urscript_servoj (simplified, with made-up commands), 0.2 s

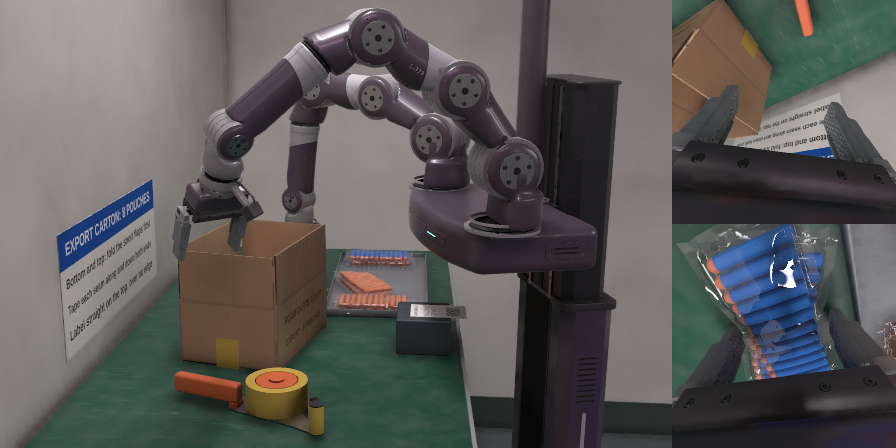R joints 42 60 12 101 0 6 -105, 336 -434 27, 1 -1 -100, -89 45 -1, 94. L joints 0 35 12 83 -147 -44 92, 562 107 284, 18 -38 -91, 90 43 0, 94. Torso joints 760. Base. Camera 582 1532 658, -16 -96 -23, -99 17 0
right: servoj([0.7271, 1.0524, 0.2153, 1.7611, 0.0038, 0.0980, -1.8326])
right: rq_move(1)
left: servoj([0.0079, 0.6110, 0.2136, 1.4467, -2.5628, -0.7686, 1.6081])
left: rq_move(0)
set_torso([0.760])
set_base([0.000, 0.000, 0.0000])

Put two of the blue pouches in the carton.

right: servoj([0.7276, 1.0828, 0.2215, 1.7379, 0.0055, 0.0814, -1.8342])
set_base([0.000, 0.000, 0.0005])
